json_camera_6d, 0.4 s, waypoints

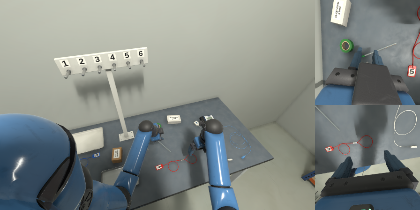R 223 245 767, -5 67 74, 97 -15 20, 94. L 18 194 906, 33 36 87, 20 88 -44, 34. Base. Head 28 44. Camera 855, 0 -71 -70
{"right": {"position": [0.223, 0.245, 0.767], "rotation": [-0.238, -0.725, 0.646, 0.970, -0.145, 0.195], "gripper": 0.094}, "left": {"position": [0.018, 0.194, 0.906], "rotation": [0.924, -0.316, -0.216, 0.196, 0.876, -0.440], "gripper": 0.034}, "base": [0.000, 0.000, 0.000], "head": [0.486, 0.776]}

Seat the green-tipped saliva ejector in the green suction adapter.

{"right": {"position": [0.223, 0.245, 0.767], "rotation": [-0.238, -0.725, 0.647, 0.970, -0.145, 0.196], "gripper": 0.094}, "left": {"position": [0.026, 0.195, 0.932], "rotation": [0.578, -0.755, 0.310, 0.729, 0.306, -0.612], "gripper": 0.034}, "base": [0.000, 0.000, -0.001], "head": [0.486, 0.776]}
